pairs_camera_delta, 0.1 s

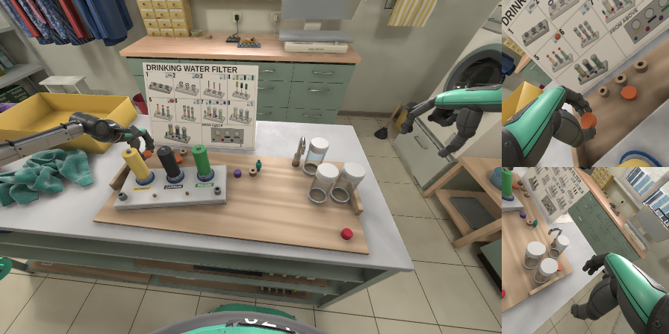R 381 -61 418, 0 66 75, -39 -69 61, 68, tips 15 5 124, 24 89 125, 6 89 125, -10 40 66, -22 39 60. L -381 -51 699, 0 67 74, -12 73 -67, 25, tips 15 -24 124, 24 -63 125, 6 -65 125, -10 -41 57, -21 -41 52. Base. Head 7 45. Camera 1390, -1 -68 -74

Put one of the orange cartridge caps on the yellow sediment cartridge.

R: position x=+0 y=+0 z=+0 thumb thumb_x=+0 thumb_y=+0 thumb_z=+0 index index_x=+0 index_y=+1 index_z=+0 middle middle_x=+0 middle_y=+0 middle_z=+0 ring ring_x=+0 ring_y=+0 ring_z=-1 little little_x=+0 little_y=+0 little_z=+0 | L: position x=+1 y=-13 z=-17 rotation rx=+0.0 ry=+1.5 rz=+1.7 grip=-15 thumb thumb_x=+3 thumb_y=-28 thumb_z=-9 index index_x=-2 index_y=+14 index_z=-5 middle middle_x=+0 middle_y=+14 middle_z=-5 ring ring_x=-1 ring_y=+0 ring_z=+0 little little_x=+0 little_y=+0 little_z=-1 | base forward=+0 left=+0 turn_left=+0.0
